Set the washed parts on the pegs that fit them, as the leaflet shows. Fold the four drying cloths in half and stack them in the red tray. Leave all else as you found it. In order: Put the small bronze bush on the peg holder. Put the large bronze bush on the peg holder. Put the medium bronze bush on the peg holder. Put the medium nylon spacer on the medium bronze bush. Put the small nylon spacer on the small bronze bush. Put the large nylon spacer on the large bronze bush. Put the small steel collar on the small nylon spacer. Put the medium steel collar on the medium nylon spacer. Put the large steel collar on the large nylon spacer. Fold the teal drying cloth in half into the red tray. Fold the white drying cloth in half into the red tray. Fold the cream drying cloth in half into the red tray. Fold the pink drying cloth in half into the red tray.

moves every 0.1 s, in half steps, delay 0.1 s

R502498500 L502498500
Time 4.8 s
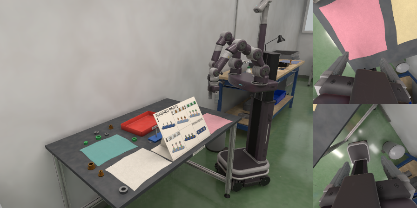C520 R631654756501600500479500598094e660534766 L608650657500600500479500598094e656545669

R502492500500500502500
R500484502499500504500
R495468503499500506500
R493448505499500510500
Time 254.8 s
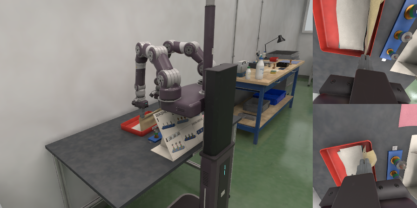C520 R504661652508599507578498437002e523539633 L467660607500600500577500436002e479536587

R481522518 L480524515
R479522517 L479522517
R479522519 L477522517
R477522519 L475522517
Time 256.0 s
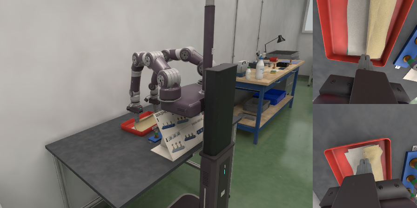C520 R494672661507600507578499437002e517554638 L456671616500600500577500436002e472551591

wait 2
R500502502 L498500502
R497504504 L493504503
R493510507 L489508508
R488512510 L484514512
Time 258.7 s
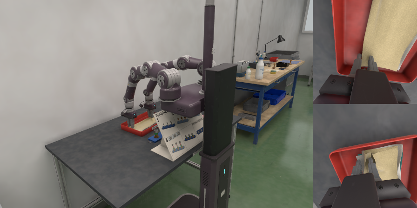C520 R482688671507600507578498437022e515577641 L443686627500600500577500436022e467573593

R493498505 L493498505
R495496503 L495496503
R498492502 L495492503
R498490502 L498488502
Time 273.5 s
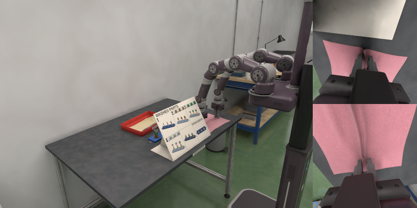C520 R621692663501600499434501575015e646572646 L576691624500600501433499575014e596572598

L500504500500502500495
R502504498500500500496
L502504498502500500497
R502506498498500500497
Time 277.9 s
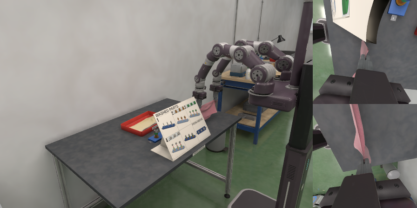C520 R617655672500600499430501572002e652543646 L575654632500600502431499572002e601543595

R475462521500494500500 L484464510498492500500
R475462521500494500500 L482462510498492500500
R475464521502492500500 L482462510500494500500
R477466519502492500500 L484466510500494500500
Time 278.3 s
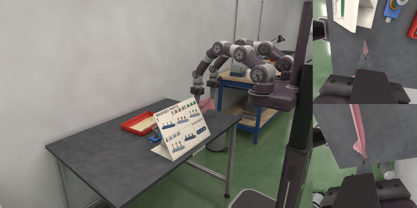C520 R612647677500600499427501569002e652542647 L571646635500600501427499568002e600540594

R480468515500494500500 L487468508500494500500
R484474514500496500500 L489474506
R488478510 L491478505500496500500
R491484507502498500500 L495486503
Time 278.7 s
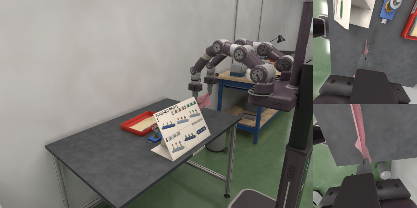C520 R607641681500600499424501565002e652542647 L568640637500600501425499566002e600538593

R495490503500498500500 L498490500500498502500
hold
hold
hold
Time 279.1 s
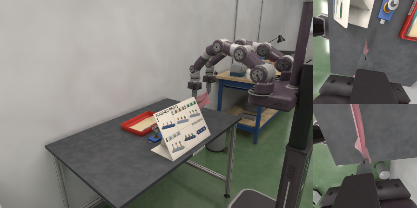C520 R605639682500600499423501564002e651543648 L567638638500600501424499565002e600537593

hold
L500498498
hold
hold
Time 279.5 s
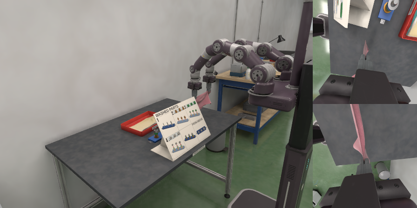C520 R605639682500600499424501564002e651543648 L567638638500600501424499565002e600537593

hold
hold
hold
hold
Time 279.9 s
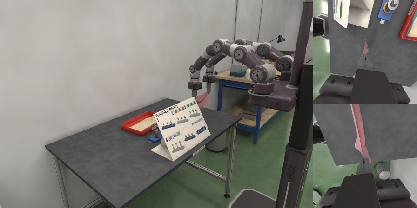C520 R605639682500600499424501564002e651543648 L567638638500600501424499565002e600537593

hold
hold
hold
hold
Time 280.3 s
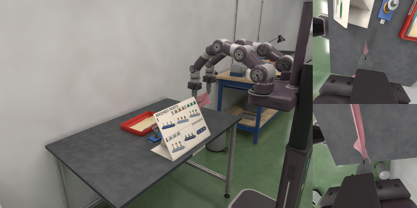C520 R605639682500600499424501564002e651543648 L567638638500600501424499565002e600537593

hold
hold
hold
hold
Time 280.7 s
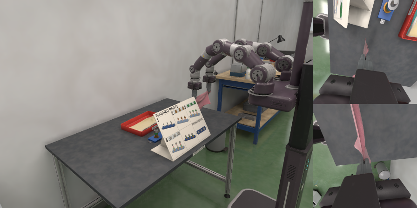C520 R605639682500600499424501564002e651543648 L567638638500600501424499565002e600537593

hold
B503503500
B508509500
B514515500
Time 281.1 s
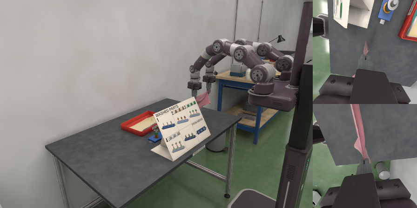C520 R605639682500600499424501564002e651543648 L566637638499600501424499565002e599537593

B520522500
B525528500
B530534500
B535538500
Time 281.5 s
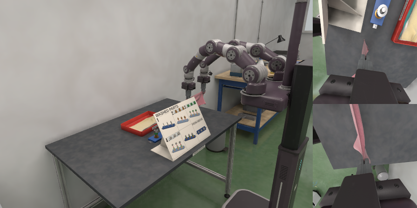C520 R591639682500600499424501564002e639543647 L553638637500600501424499565002e588538593

B539542500
B542547500
B545550501
B548552501
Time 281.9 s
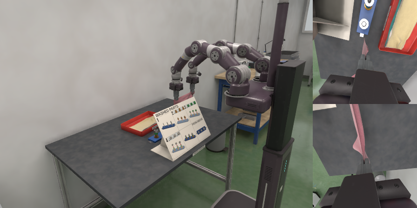C520 R567639681500600499424501564002e616543646 L529638636499600501424499565002e565538592

B549554500
B550555500
B549555500
B549554500
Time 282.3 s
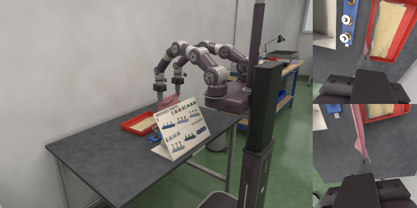C520 R536639679500600499423501564002e586543645 L498638635500600501424499564002e535538590

B547552500
B545550500
B542547500
B540543500
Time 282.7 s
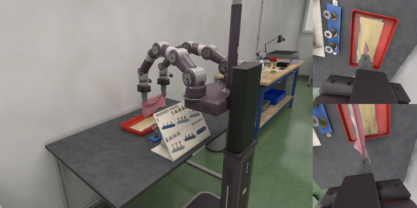C520 R507639678500600499423501564002e557542643 L469638633500600501424499564002e506537589

B535538501
B531534501
B525528500
B520522500
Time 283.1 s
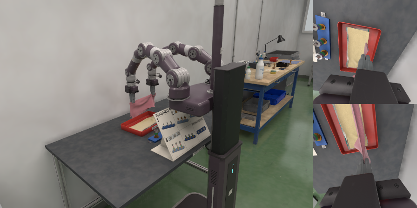C520 R486639677500600499423501564002e534542642 L447638632500600501423499564002e483537588

B514515500
B508509500
hold
hold
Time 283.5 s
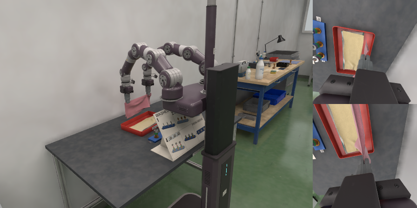C520 R478639676500600499423501564002e525542642 L440638632500600501423499564002e474537588

hold
hold
hold
hold
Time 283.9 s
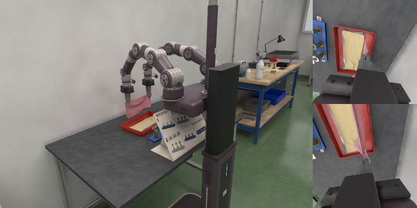C520 R479639676500600499423501564002e525542642 L441638632499600501423499564002e474537588

hold
hold
hold
R502498498 L502498498
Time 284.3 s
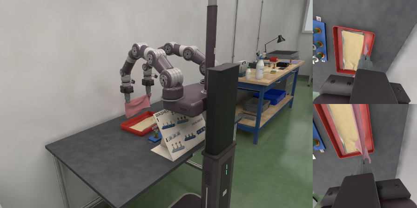C520 R479639676500600499423501564002e525543642 L440638632500600501423499564002e474537588

hold
hold
hold
hold
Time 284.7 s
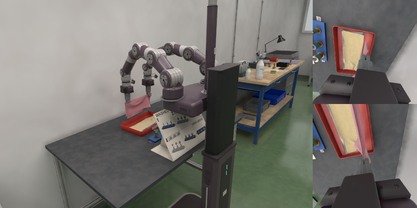C520 R478639676500600499423501564002e525543642 L440638632500600501423499564002e474538588

hold
hold
hold
hold
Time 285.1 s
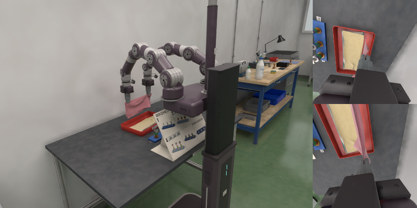C520 R479639676500600499423501564002e525543642 L441638632500600501423499564002e474538588

hold
hold
hold
hold
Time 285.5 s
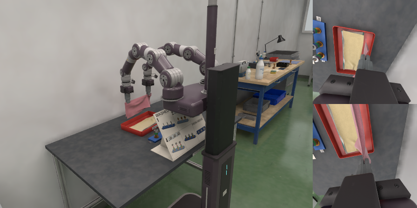C520 R479639676500600499423501564002e525543642 L440638632500600501423499564002e474538588

hold
hold
hold
hold
